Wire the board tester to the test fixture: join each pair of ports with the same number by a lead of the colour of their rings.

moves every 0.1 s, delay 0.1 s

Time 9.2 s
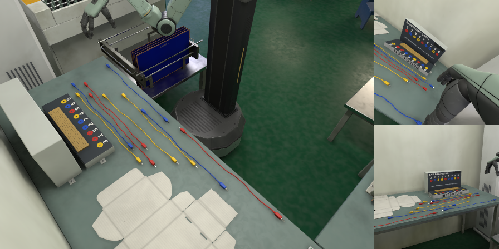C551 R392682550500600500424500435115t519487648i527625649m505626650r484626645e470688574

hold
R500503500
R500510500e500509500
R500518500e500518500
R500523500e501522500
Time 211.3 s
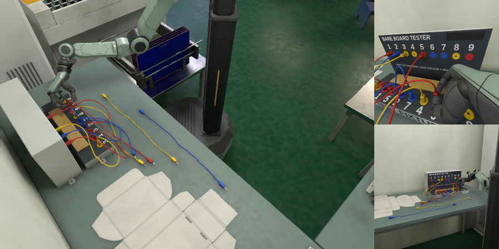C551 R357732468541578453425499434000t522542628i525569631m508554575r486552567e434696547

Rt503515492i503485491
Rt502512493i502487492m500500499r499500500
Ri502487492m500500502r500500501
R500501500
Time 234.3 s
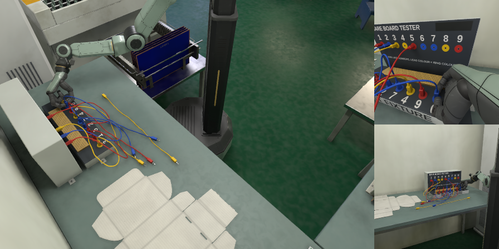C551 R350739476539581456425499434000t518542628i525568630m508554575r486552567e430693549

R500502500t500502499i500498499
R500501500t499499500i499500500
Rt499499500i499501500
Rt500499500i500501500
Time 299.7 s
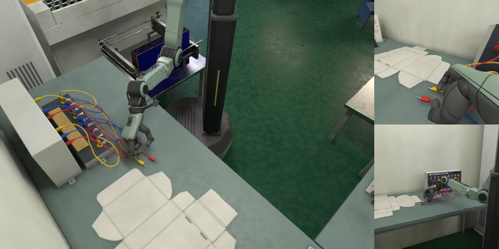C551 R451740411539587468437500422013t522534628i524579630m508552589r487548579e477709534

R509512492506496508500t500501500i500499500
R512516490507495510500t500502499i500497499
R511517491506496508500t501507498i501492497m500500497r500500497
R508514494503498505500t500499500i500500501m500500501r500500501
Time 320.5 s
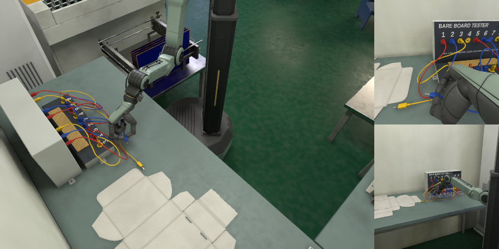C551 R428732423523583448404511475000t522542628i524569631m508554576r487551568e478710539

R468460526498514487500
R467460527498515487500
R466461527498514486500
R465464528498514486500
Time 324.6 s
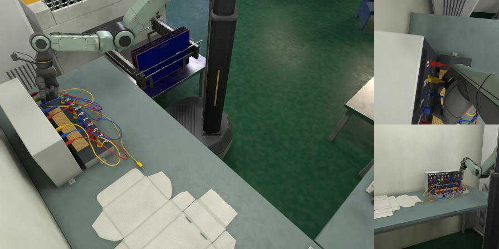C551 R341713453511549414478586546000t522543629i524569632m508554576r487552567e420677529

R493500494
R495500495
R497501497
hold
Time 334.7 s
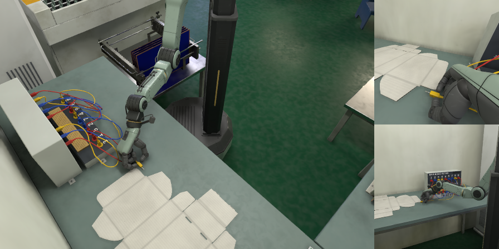C551 R445750399535587464429499430008t522537628i524576630m508552590r487549580e474705524

R500501500
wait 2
Rt500502500i500498500
Rt500505500i501495500
hold
Ri501495500
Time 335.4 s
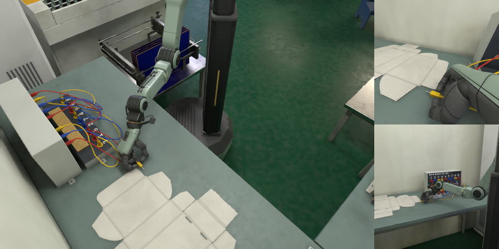C551 R445751399534587464429499430006t522538629i524574631m508552590r487549580e474704524

Ri500495500
Rt500497500i499500500
Rt501510495i502489494m500500498r500500498
Rt503522488i505479487m500499496r500500496
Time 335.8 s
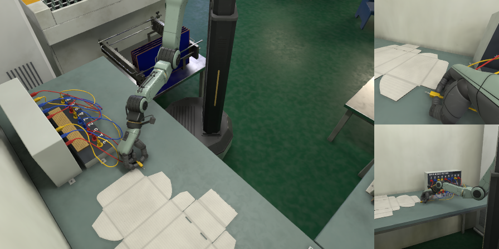C551 R445750399534587464429499430002t522540629i524570631m508552590r487549580e474704524

Rt504529482i506474481
Ri506473481m500500496r500500496
Rt504529482m500500496r500500497
Rt505529482i506472480m500500496r500500497
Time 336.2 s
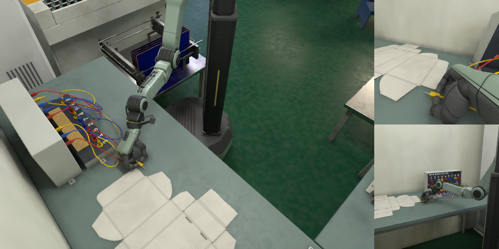C551 R445751399534587464429499430000t522542628i525569631m508552585r487549575e474704524

Rt505530481i506472479m500500496r500501497
hold
Ri506471478m500500496r500501497
R500498500
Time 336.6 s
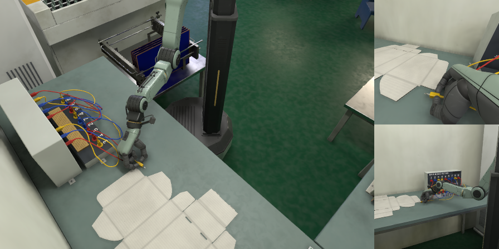C551 R445750399534587464429499430000t522543629i525569632m508552580r487550572e474704524

R499495501m500501497r500501497
R497490503500501499500
R494484506500502497500
R489477510500505494500t505530480m500501499r500501499
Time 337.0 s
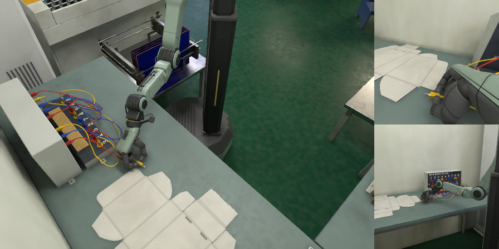C551 R444748400535587464428500430000t522543629i525569632m508553576r487551568e474705525

R484472514501509491500
R480469518501513487500
R477466521501515484500
R474465523501517483500
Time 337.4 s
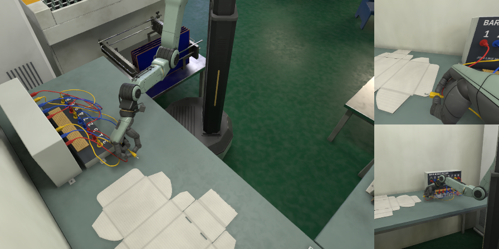C551 R438736405541582459420510440000t522543629i525569632m508554576r487552567e472705527

R473465524501518482500
R472465525501517482500
R471466526502517482500
R471467526502518481500
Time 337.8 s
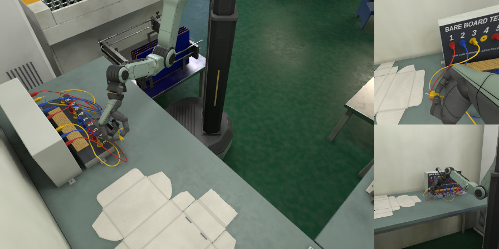C551 R427721415549570448413532463000t522543629i525569632m508554575r487552567e467705529

R470468527501518481500
R469471528501518482500
R468475528502518482500
R467481529502518481500
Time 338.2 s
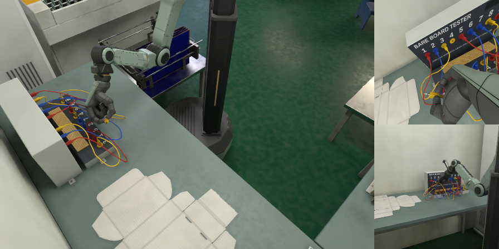C551 R414706427550557435418556487000t522543629i525569632m508554575r487552567e459703529

R466488530501518481500
R464496529501518482500
R463502527501517482500
R465507520501517482500
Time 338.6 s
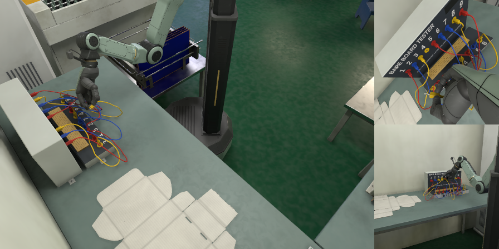C551 R399700439544545422437577508000t522543629i525569632m508554575r487552567e450700531

R467511511502518482500
R470514500502518482500
R472514490501518483500
R474515483501517485500
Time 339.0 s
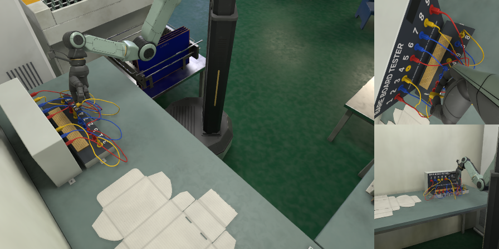C551 R384704444533535412465591523000t522543629i525569632m508554575r487552567e442697533

R476514480501514487500
R479511480501511490500
R481509482501508493500
R484506485
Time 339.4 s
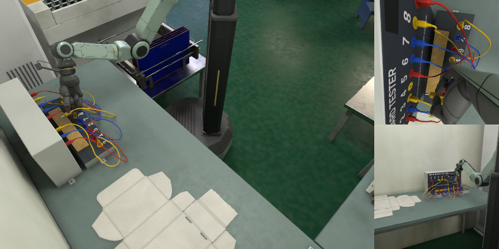C551 R372710436521530407490595529000t522543629i525569632m508554575r487552567e435690528

R488503489501502499500
R493501493
R496500496
R498501498
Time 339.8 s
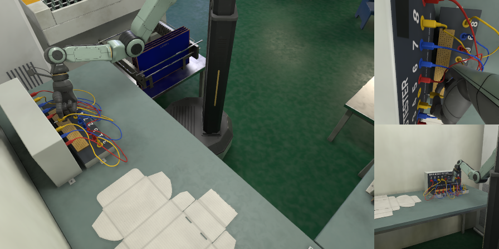C551 R367712431518530406495595530000t522543629i525569632m508554575r487552567e431685524

hold
hold
R500499500
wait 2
R498500499499499501500
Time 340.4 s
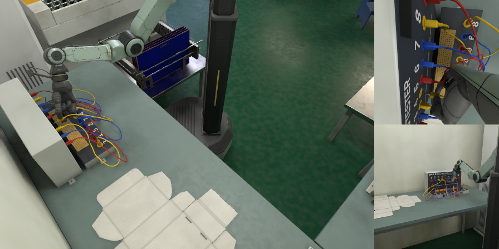C551 R366712430517530406495595530000t522543629i525569632m508554575r487552567e431684524

R496500497
R495499497
R496499497
R497499498
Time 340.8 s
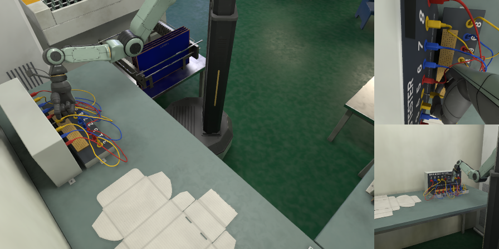C551 R365712429518530406494596529000t522543629i525569632m508554575r487552567e430683524

R497499497
R497500497
R497500497
hold
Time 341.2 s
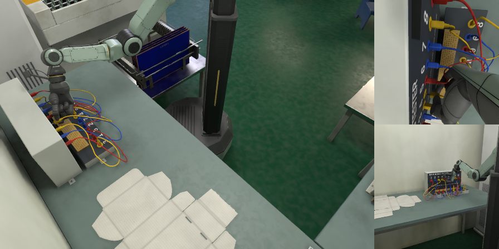C551 R364712428518530406495596529000t522543629i525569632m508554575r487552567e429682523

hold
R495499496
R493499494
R494499495
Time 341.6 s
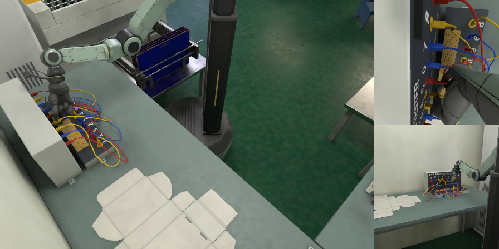C551 R363712427518529406495596529000t521543629i525569632m508554575r487552567e428681522

hold
R497499498
Ri507469477
Ri507470477
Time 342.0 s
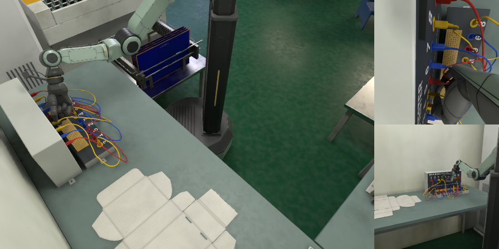C551 R362712427516529406495596529000t520544629i525569632m508554575r487552567e427680522

R498499499t506522487i505477484m500500503r500499503
Rt504507495i502492493m500499507r500499506
R499499499t503496500i500504498m500501510r500496509
Rt502494500i499506498m500499510r500497508
Rt501494501i499507500m499500507r500499506
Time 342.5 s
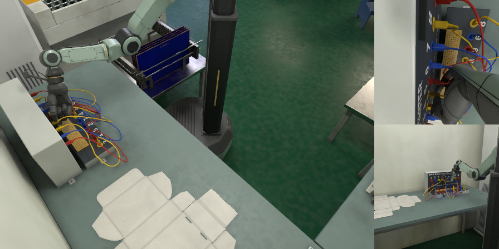C551 R362712426516529406495596529000t521542628i525570631m508553583r487550574e428680522

R499500500i499505500
R502500502t500499500m500500501
R505500503
R507500504
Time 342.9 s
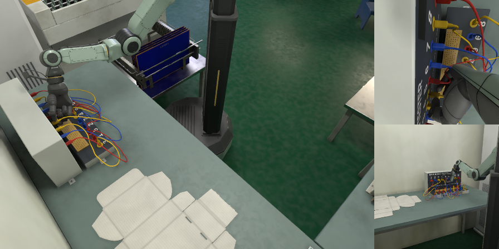C551 R363712427517529406495596529009t522537629i523577630m508553589r487548579e428681522

R508501504i500499500
R506501502i500498500
hold
Rt500501500
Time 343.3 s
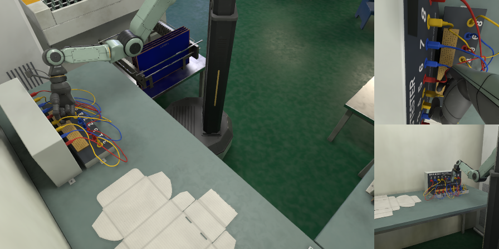C551 R365712428517530406494595529009t522537628i523577630m508553589r487549579e430683523

Ri500499500
Ri500499500
Rt500503500i501495500
Rt500503500
Rt500503500i501495500
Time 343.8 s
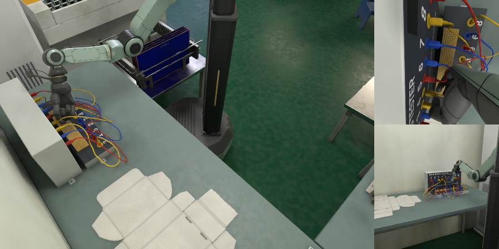C551 R366712428518530406494595529005t522539628i524573630m508553589r487549579e430683523

Rt500503500i500495500
Ri500495500
Rt500503500i501495500
Rt500504500i500501500
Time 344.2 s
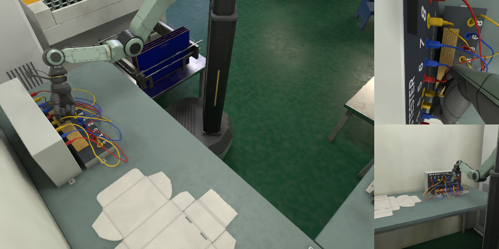C551 R366713428518530406494595529000t522542629i524568631m508553589r487549579e430683523

Rt501508496i502492495m500500499r500500499
Rt502516491i503484490m500500496r500500496
Rt503518489i504480488
R497499498t502517490i503482489m500500496r500500496
